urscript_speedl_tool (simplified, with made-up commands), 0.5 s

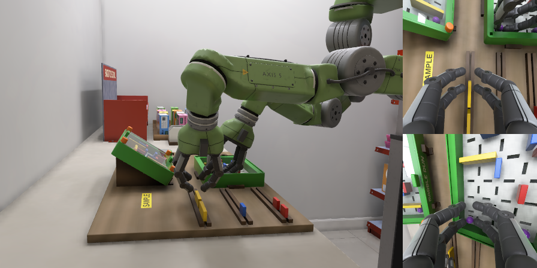R 46 228 866, -45 89 -2, 88 45 16, 11, tips 18 -14 147, 18 13 146, -18 15 147, -18 -15 147. L -7 210 710, -7 91 42, 99 0 16, 15, tips 18 16 147, 18 -15 147, -18 -16 147, -18 15 147. Base. Camera 277, 0 15 99, 100 -2 0

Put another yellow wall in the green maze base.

right: speedl(in_tool([0.001, -0.010, -0.018, 0.00, 0.00, 0.00]), a=5)
right: rq_move(222)
right: set_thumb([0.000, -0.003, 0.000])
right: set_index([0.000, 0.004, -0.001])
right: set_middle([0.000, 0.003, -0.001])
right: set_ring([0.000, -0.003, -0.001])
left: speedl(in_tool([0.000, 0.000, 0.000, 0.00, 0.00, 0.00]), a=5)
left: rq_move(225)
left: set_thumb([0.000, 0.000, 0.000])
left: set_index([0.000, 0.000, 0.000])
left: set_middle([0.000, 0.000, 0.000])
left: set_ring([0.000, 0.000, 0.000])
set_base([0.000, 0.000, 0.000])
